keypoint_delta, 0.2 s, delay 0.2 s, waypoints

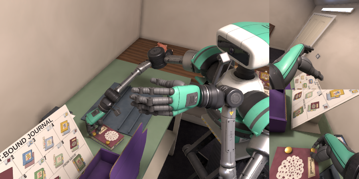R -149 936 974, 0 100 0, -89 0 -46, 6, tips 14 32 123, 15 61 125, 7 44 67, -10 40 59, -21 39 54. L 51 370 564, -89 11 44, 45 22 86, 96, tips 15 12 123, 21 -106 124, 4 -106 125, -13 -107 122, -28 -104 102. Base. Camera 979, 3 56 83, 100 -6 0

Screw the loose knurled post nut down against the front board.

R498503498498499482505499518t502510497i502487496m500501496r500501499l500501498 L500500500499499500500498500 B500500500
